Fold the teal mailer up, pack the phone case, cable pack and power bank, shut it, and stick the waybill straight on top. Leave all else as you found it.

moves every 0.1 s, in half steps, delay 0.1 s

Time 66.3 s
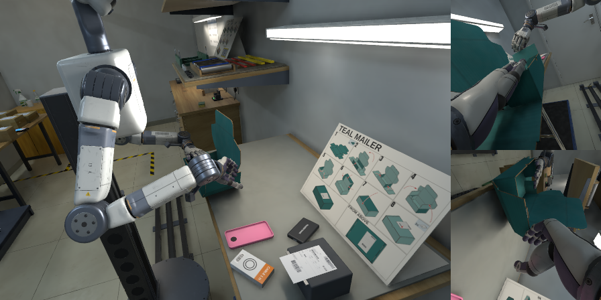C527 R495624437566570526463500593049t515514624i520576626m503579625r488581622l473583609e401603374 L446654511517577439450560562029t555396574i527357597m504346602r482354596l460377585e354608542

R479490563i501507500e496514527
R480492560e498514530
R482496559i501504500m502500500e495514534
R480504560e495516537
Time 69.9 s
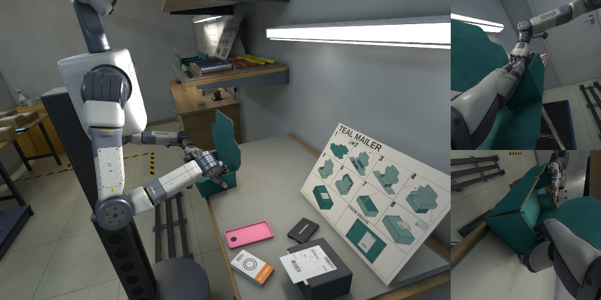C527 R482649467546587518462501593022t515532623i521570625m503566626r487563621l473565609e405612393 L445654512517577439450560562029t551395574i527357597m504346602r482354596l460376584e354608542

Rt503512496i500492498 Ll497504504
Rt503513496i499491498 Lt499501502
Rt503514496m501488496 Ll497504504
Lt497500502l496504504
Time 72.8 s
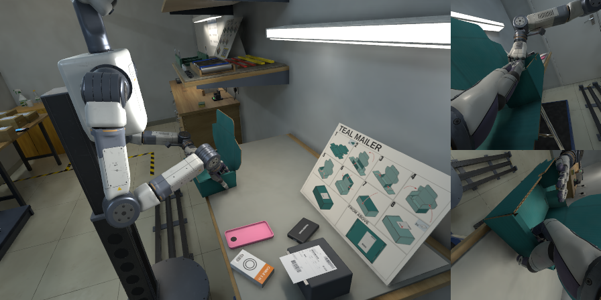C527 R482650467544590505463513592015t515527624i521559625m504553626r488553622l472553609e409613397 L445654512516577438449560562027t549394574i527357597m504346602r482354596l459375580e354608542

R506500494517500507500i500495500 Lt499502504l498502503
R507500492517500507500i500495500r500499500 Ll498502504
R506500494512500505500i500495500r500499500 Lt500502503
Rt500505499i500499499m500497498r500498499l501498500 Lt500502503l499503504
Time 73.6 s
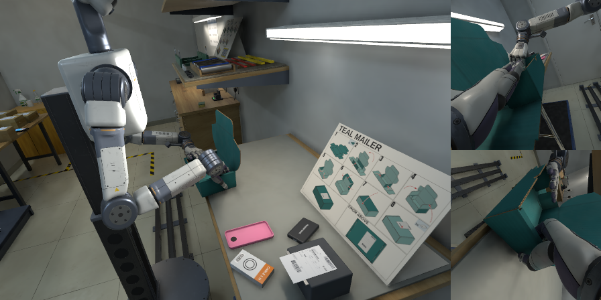C527 R482650467539591515462501593004t515534623i522553624m504553626r487553622l473553609e409612394 L446654512516577438449560562028t549394574i527357597m504346602r482354596l460376583e354608542

R504500498507500476500i497481491m502486493 Lt501502503
R504500498511502465500 Ll498503503
R504500498512502462500r502493497 Ll497503504
R505504497510500468500 Lt502502502
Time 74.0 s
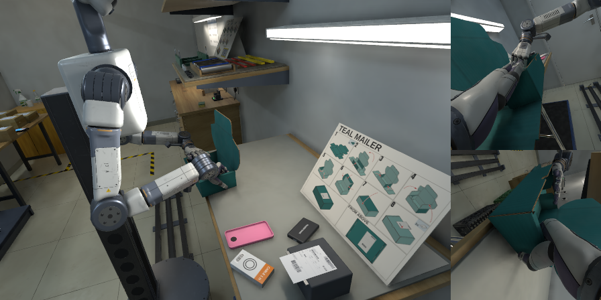C527 R482650467557580521462503593003t515534623i522552625m501552626r487552622l473552609e400610391 L446654512517577438450560562028t549395575i527357597m504346602r482354596l461376583e354608542

R507508496508500473500 Ll497504504
R508514498506502481500e477492494 Ll497503503
R508518498e485498501
R508522498 Ll496504503
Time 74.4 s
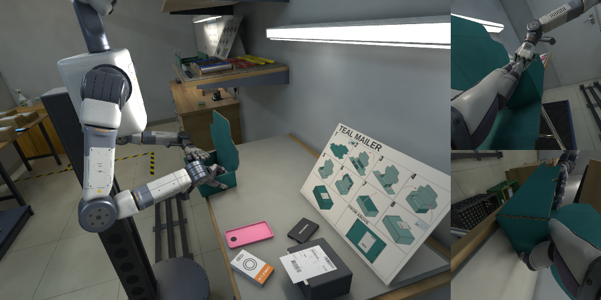C527 R482650467565572523463504593003t516534623i522552624m501552626r488552622l473552609e396608389 L445654512517577439450560562028t549395575i527357597m504346602r482354596l461376584e354608542

Rt504536482m504487493r500494497 Lt503502501l496505504
Ll496504504
Lt503502502l496504504
hold
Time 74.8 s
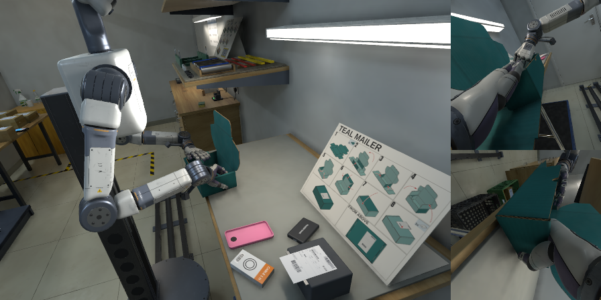C527 R482650467565573523463504593003t516534623i522552624m508552626r487552622l473552609e396609390 L445654512516577438450560562028t549394574i527357597m504346602r482354596l460378586e354608542

Lt502501502l496503502
Ll496502502
R507520496501500493500 L502498504l496501501
R508520498498500492500 L500468509t503503502
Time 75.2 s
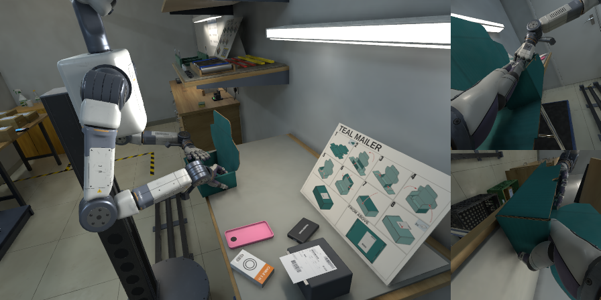C527 R482650467565573523463504593003t516534623i522552625m508552626r487552622l473552609e396609390 L445653512516577439449560562028t550394575i527357597m504346602r482354596l458378586e354608542

R506518499497500490500 L501436522497496504500t504503502l498501501
R506518499497500490500 L498412539497490504500t504501499l502499499
R506518499497500490500 L498414560495480503500l503498498
R506518499495500491500 L498428578493472504500l503498498
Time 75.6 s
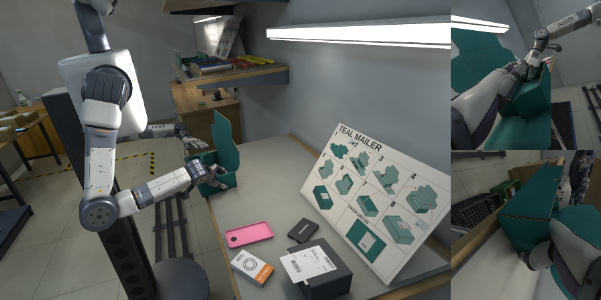C527 R482650467566572520463508593003t516534623i522552625m508552626r487552622l473551608e395609391 L444638520519577439443560557030t555397575i527357597m504346602r482354596l458379587e347604546

L499440591491466505500e465478498
L496446595491464505500
L490468596491462505500
L484494597491458505500
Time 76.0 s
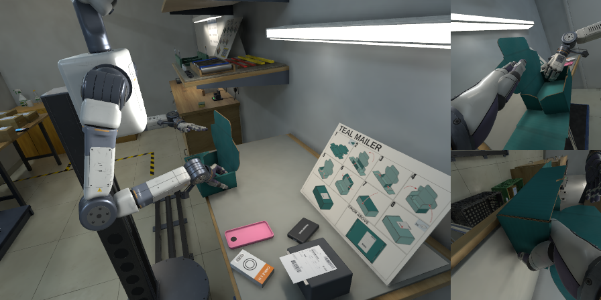C527 R482650467567572519463509593003t516534623i522552624m508552626r487551622l473551608e395609392 L443627537531574440431561540030t555396575i527357597m504346602r482354596l460377585e342600546

L480518585491460505500
L480528565493468504500
L489524540496480502500
L498514517498492501500
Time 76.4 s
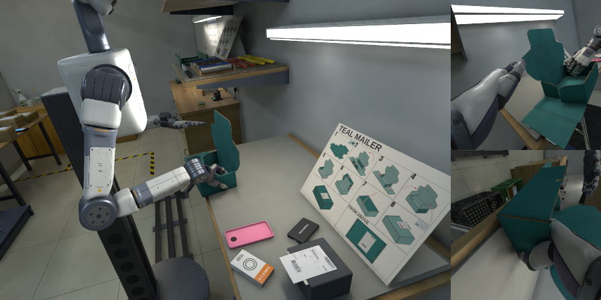C527 R482650467567572519463509593003t516534623i522552624m508552626r487551622l473551608e395609392 L439630554545571446422561516030t555396575i527357597m504346602r482354596l460377585e336598540

hold
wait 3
L504500498
hold
L504500498
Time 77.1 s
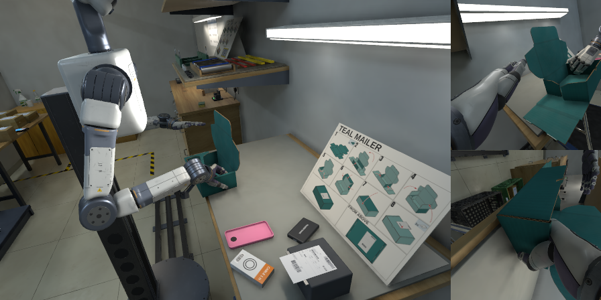C527 R482650467567572519463509593003t516534623i522552624m508552626r487551622l473551608e395609392 L439630555545571446422561515030t555396575i527357597m504346602r482354596l460377585e336598540

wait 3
Lt506503502i499503503m500501501
Lt521524514i497512512m500509508r501503504
Lt519553533i496522519m500521516r503513512l503504505
Lt492579544i496529521m500536519r504523518l506508509
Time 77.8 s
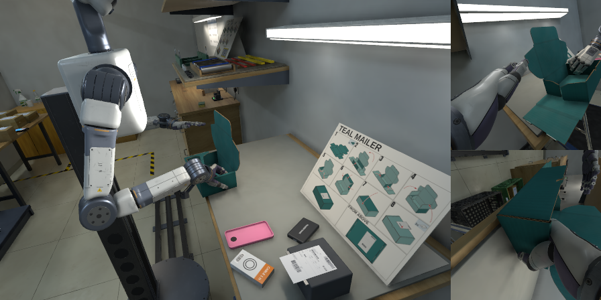C527 R482650467567572519463509593003t516534623i522552624m508552626r487551622l473551608e395609392 L439630554545571446422561515036t569410584i525364605m504353608r482356599l460378586e336598540

Lt447589534i497521513m500533513r504530518l509514514
Lt443565517i498516508m500521507r502518510l509514512
Lt465535500m500511502r502515506
Lt490514497
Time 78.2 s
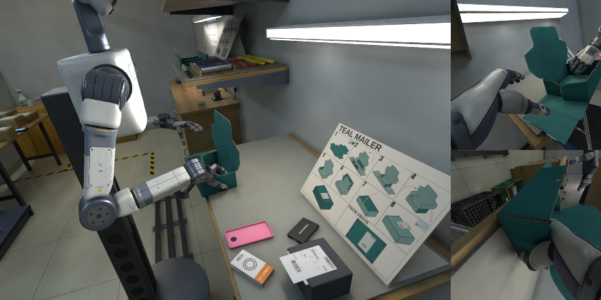C527 R482650467567572519463509593003t516534623i522552624m508552626r487551622l473551608e395609392 L439630554545571446422561515096t525504625i521391623m504389625r487386619l471393600e336598540

Lt493499500i500504501m500505500r501508502l501502501
L505502488508506502500t494486501i500512501m500513500r500514501l501508504
L503502471519516506500t496487501i500514501r500513500l500511505
L504502461524520507500t499490499i500513500m500512500r500511500l500512504
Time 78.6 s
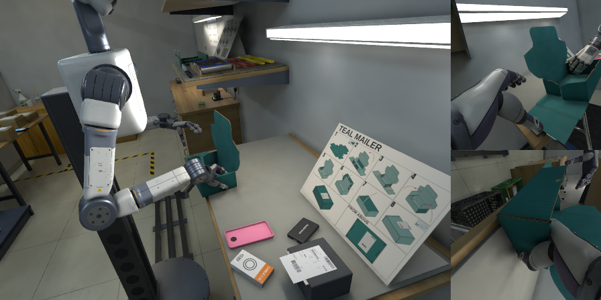C527 R482650467567572519463509593003t516534623i522552624m508552626r487551622l473551608e395609392 L439631553542574447422559520084t516502625i521403625m504401625r488401622l473404607e336597541

L504502460526522507500t500491499i500512500m500512500r500512500l500512502
L503504458526522507500t500489500i500512500m500512500r500512500l500512500
L503504458527522508500t500487500i500512500m500512500r500512500l500503500
L503504458527522508500t500495500i500505500m500510500r500510500l500503500
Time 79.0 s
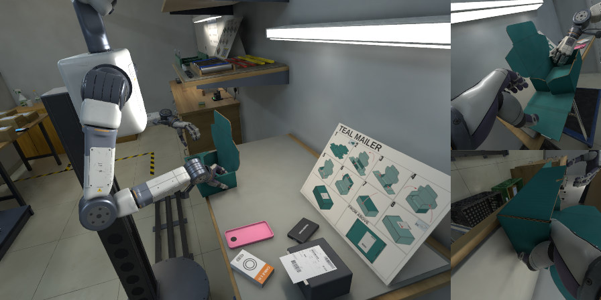C527 R482650467567572519463509593003t516534623i522552624m508552626r487551622l473551608e395609392 L438631545531585457424549543056t515489624i521419625m504416625r488416622l473420609e334595546

L504504457526522507500t500497500i500504500m500505500r500505500l500502500
L504504457524522507500t500497500m500503500r500503500
L505504459524522507500t500495500i500503500
L505522459522520507500t499500500i500501500
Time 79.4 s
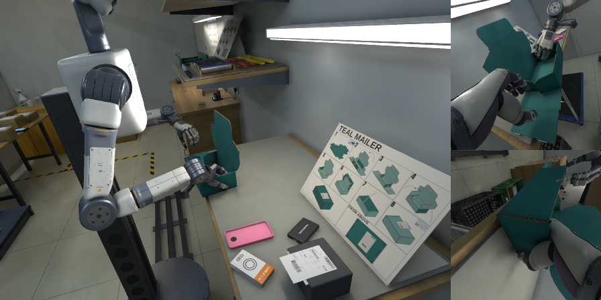C527 R482650467567572519463509593003t516534623i522552624m508552626r487551622l473551608e395609392 L437633536520593470430535563044t515483624i521425625m504424625r488423622l473422609e335594551

L507548458518514504500t500499500
L512560459511508503500
L517556459
L519538463
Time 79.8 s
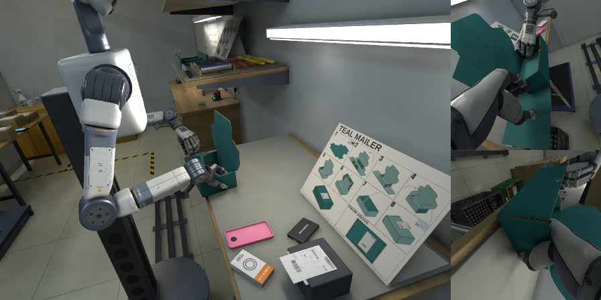C527 R482650467567572519463509593003t516534623i522552624m508552626r487551622l473551608e395609392 L439642528514597479436525572042t515481624i521425625m504424625r488424622l473422609e339597550

L518516466t500503500i500497500m500498500r500498500l500498500
L505496493t500515500i500485500m500486500r500486500l500486499
L491480530t500521500i500479500m500480500r500480500l500481497e487488514
L476462558i500484500e474472527
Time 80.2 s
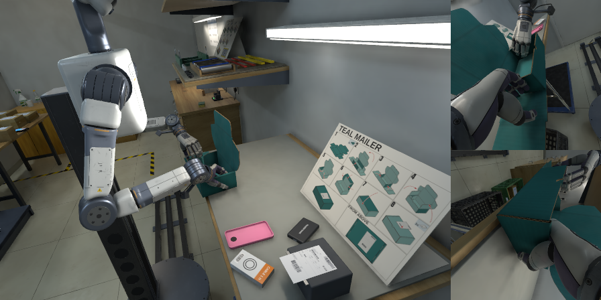C527 R482650467567572519463509593003t516534623i522552625m508552626r487551622l473551608e395609392 L440644524515597479436525572059t515490625i521416626m504416626r488415622l472412609e339598549

L468444567496498500500e464462530
L475448563487490498500e467466520
L492464557479482495500
L504482550474478493500
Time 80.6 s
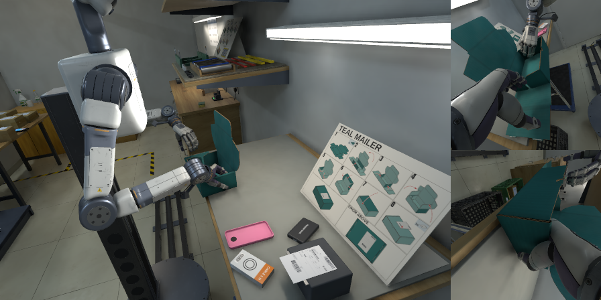C527 R482650467567572519463509593003t516534623i522552624m508552626r487551622l473551608e395609392 L434634537517595474433531567083t515503624i521404626m504404625r488404622l473404607e333591553

L512490544471476493500
L513496538471476493500
L514498535474476493500
L514500535472476494500
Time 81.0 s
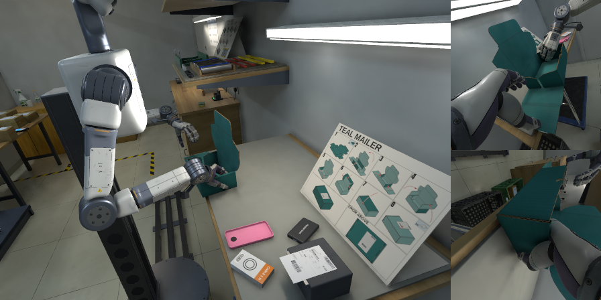C527 R482650467567572519463509593003t516534623i522552624m508552626r487551622l473551608e395609392 L436631545528587459425547547084t515503624i521404626m504404625r488404622l473404607e333593548

L514500535471478493500
L513498536473478492500
L513498534474478493500
L510500524480484497500
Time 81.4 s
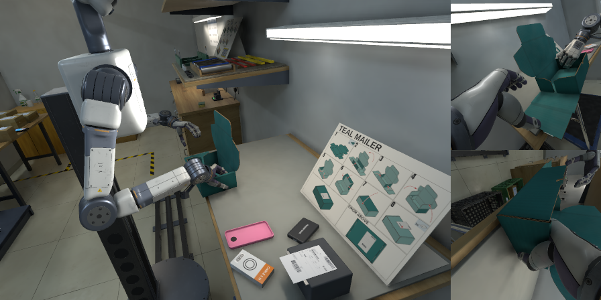C527 R482650467567572519463509593003t516534623i522552624m508552626r487551622l473551608e395609392 L438630553541575448422558523084t515503624i521404626m504404625r488404622l473404607e335597543

L507502510
hold
hold
L504524500
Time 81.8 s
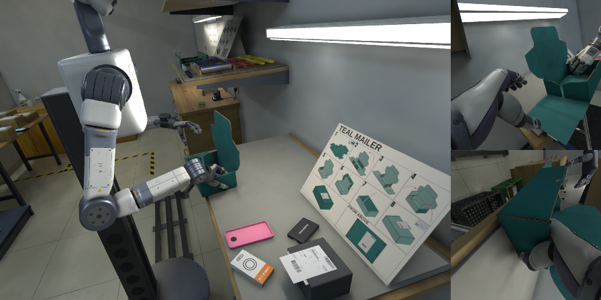C527 R482650467567572519463509593003t516534623i522552624m508552626r487551622l473551608e395609392 L439630555544571445422560516084t515503624i521404626m504404625r488404622l473404607e336597542

L504548498500498500500
L504568498
L504578495
L510578485
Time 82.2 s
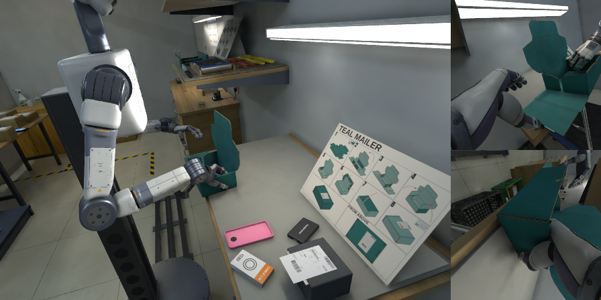C527 R482650467567572519463509593003t516534623i522552624m508552626r487551622l473551608e395609392 L439641555545571446422561515084t515503624i521404626m504404625r488404622l473404607e340601540

L514568475
L517540464
L518510461
L515474469505504502500
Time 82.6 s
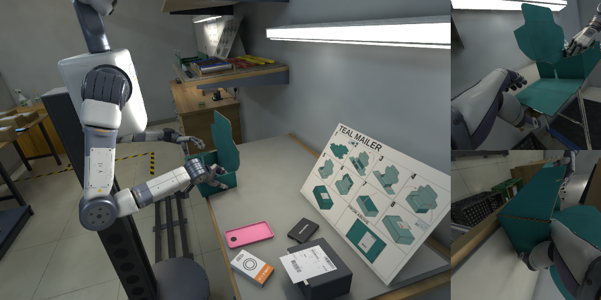C527 R482650467567572519463509593003t516534623i522552624m508552626r487551622l473551608e395609392 L441652550545571446422561515084t515503624i521404626m504404625r488404622l473404607e344604536

L514446479508506502500
L517430477511508503500t501498500
L521426471514510504500
L524424465516512505500t502496501
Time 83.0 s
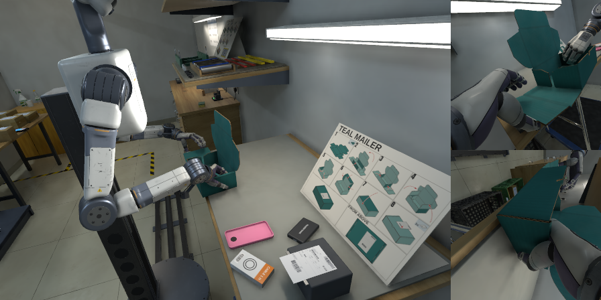C527 R482650467567572519463510593003t516534623i522552624m508552626r487551622l473551608e395609392 L444641544541575449422558523086t514505624i521404626m504404625r488404622l473404607e339601538

R506516499 L524426460516512505500t502496501
L528432454514512504500
L529436448516514505500t501496501
L533448442516514505500
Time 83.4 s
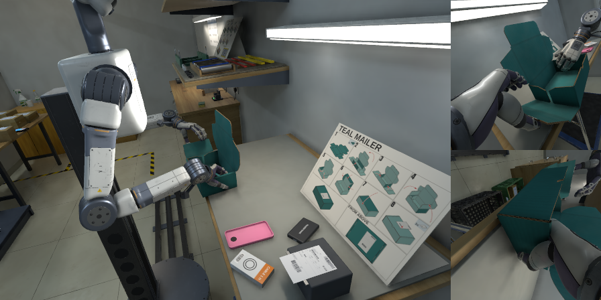C527 R482650467567572519464510593003t516534623i522552624m508552626r487550621l473551608e395609392 L448626535533582454423552537083t515503624i521404626m504404625r488404622l473404607e339599545

L536456436516514505500
L538468430517514507500
L540478427517514507500
L539490425517512507500
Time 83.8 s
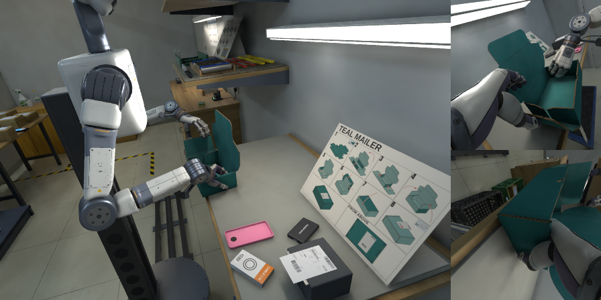C527 R482650467567572519464510593003t516534623i522552624m508551626r487550621l473551608e395609392 L454618522525589463425542551083t516502625i521404626m504404625r488404622l473404607e349603551

L539500425517512507500e573536484
L535506429516512505500t500498500e571534476
L528508447511514503500t499500500i500505500m500506500r500505500l500505502e557524483
L509506495496520493500t499501500i500511500m500512500r500512500l500511502
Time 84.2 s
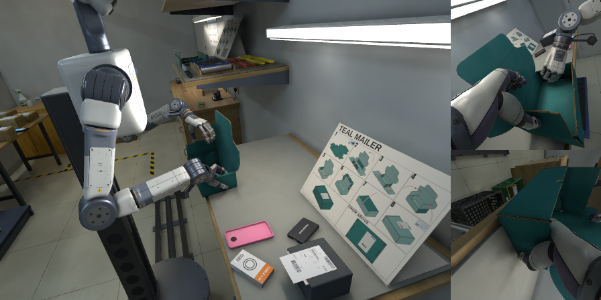C527 R482650467567572519464510593003t516534623i522552624m508551626r487550621l473551608e395609392 L461618507518594472429532562082t516502625i521404626m504405625r488404622l473405607e363610548

L489500547483528482500i500511500m500512500r500512500l500512502
L474498584475530470500t500499500i500510500m500505500r500510500l500506500e447458567
L469496600471528463500i500504500m500505500l500502500e446462544
L469496605479524461500t500497501i500500499m500501500r500504500l500502500e459472526
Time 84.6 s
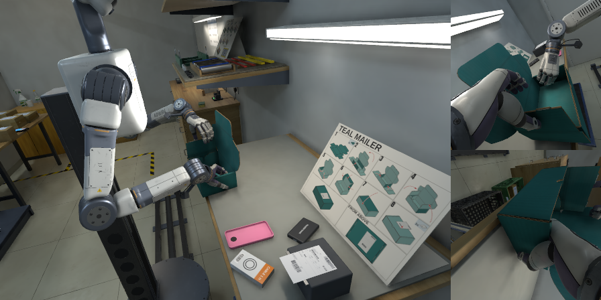C527 R482650467567572518464510593003t516533623i522552624m508551626r487550621l473551608e395609392 L458617516525587457448549570072t515504624i521418626m504416625r488418622l473417609e356603559

L471498608491520462500t500484501i500504499m500504499
L475504602512516467500t501467499i500514498m500508498r500499500l500499500
L478510595530510471500t502457494i499521497m500511498r500499500l500499500
L481512585543502475500t503464490i499518496m500510498
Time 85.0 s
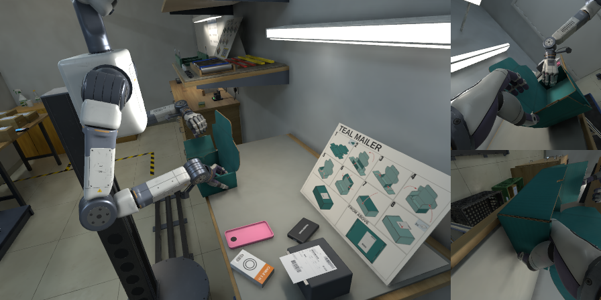C527 R483650467567572519464510593003t516533623i522552624m508551626r487550621l473551608e395609392 L452617537540578453473560576039t516480625i521427624m504424624r488420622l473417609e351598564

L483514575551496477500t499514501i500488502m500494502
L483514570556492477500t498527504
L483518570558488476500
L488530558557484479500
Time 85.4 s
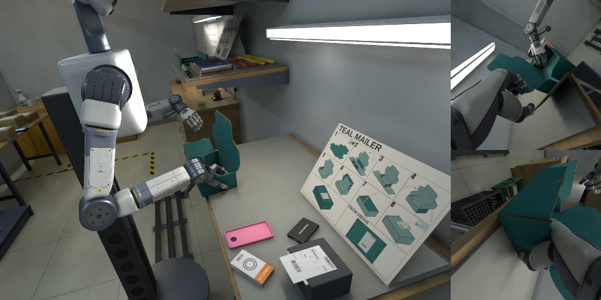C527 R483650467567572519464510593003t516533623i522552624m508551626r487550621l473551608e395609392 L448620555556582485478532592045t515482624i521422625m504421625r488419622l473417609e341593562

L493544542555482480500
L500554513543480484500
L507556487528480489500
L509538482513486495500
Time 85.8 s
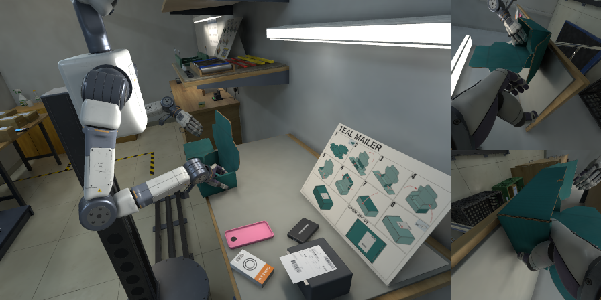C527 R483650467567572519464510593003t516533623i522552624m508551626r487550621l473551608e395609392 L447629563566572520468503595052t515487624i521420626m504420626r488419622l473417609e334594548

L507512492504494498500
L504502500
hold
hold
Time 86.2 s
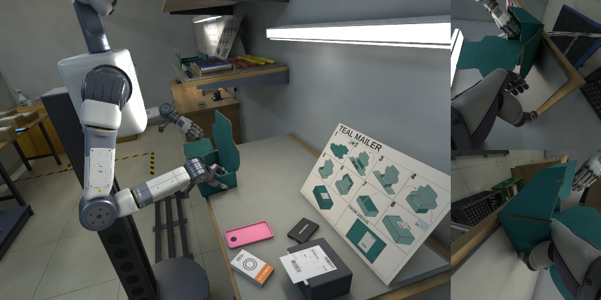C527 R483650467567572519464510593003t516533623i522552624m508551626r487550621l473551608e395609392 L447632561566571526464500593052t515487624i521420626m504420626r488419622l473417609e334595546

hold
L516494483
L529486464500502500500
L532478454e519518490
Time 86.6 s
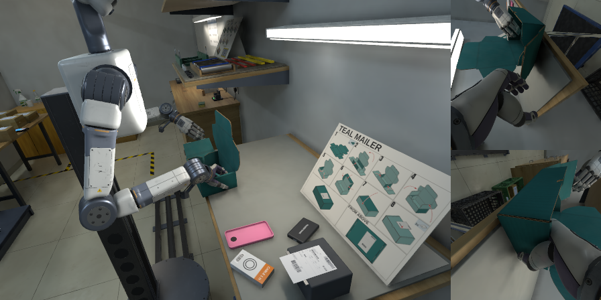C527 R483650467567572519464510593003t516533623i522552624m508551626r487550621l473551608e395609392 L450630558566570526464500593051t515487624i521421626m504421625r488419622l473417609e335596545

L526476450498502501500m500499500e517516484
L524478447i501495500e517518482
L526480446i501494500m501497500e518518479
L525484444i502493500e521520475
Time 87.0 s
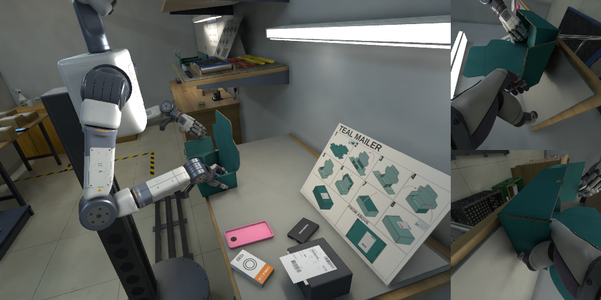C527 R483650467567572518464510593003t516533623i522552624m508551626r487550621l473551608e395609392 L454625549567570524465501594050t515487624i520423625m503421625r488419622l473417609e338598543

L525488444m501498500e522520473
L525494444i501496500e523520467
L525496444e524520465
L525502444e522516473
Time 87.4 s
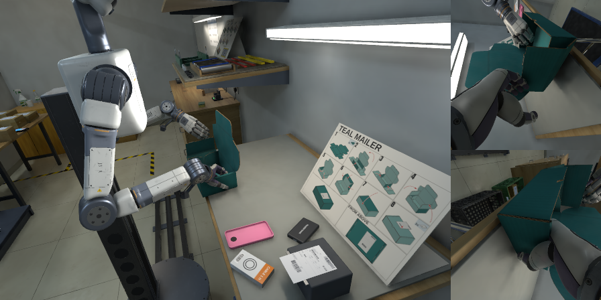C527 R483650467567572518464510593003t516533623i522552624m508551626r487550621l473551608e395609392 L459621536567570524465501594054t515487624i522419625m504417625r488419622l473417609e343603536

L524506442m501502500e518512491
L525510444i500501500e516508501
L524512447i499502500e516508505
L523522449i499502500e515508494
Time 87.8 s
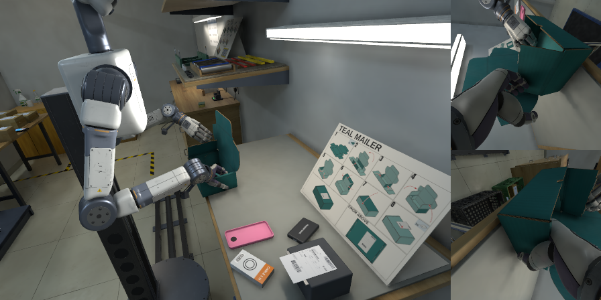C527 R483650467567572518464510593003t516533623i522552624m508551626r487550621l473551608e395609392 L463623524566571525465500594053t515487624i521419625m505419625r488419622l473417609e347606535

L520532453m499500500e511506494
L515544465i500498500e504500507
L509554479i501496500
L505558493i501495500
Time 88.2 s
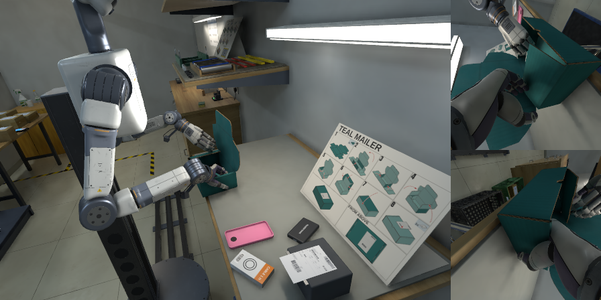C527 R483650467567572518464510593003t516533623i522552624m508551626r487550621l473551608e395609392 L466631517566571525465500594051t515487624i520423625m504419625r488419622l473417609e348606535

L503554501t500495500i501503500m500505500r500505500l500505500
L504538498
L507518492t500495500m500505500r500505500l500505500
L506508494500500504500t500496500i500504500m500505500r500505500l500505500
